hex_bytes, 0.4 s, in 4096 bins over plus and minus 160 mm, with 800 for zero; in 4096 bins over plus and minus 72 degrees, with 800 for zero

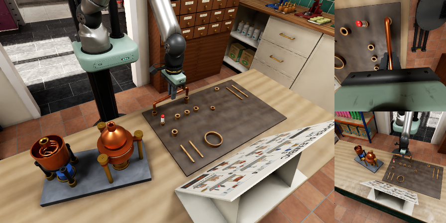R 39 503 630, 1 100 0, -52 0 85, 11. Base. Camera 588, 2 69 72, 100 -4 0

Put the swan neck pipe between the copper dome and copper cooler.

9F07494157F87FC833FFF800800800
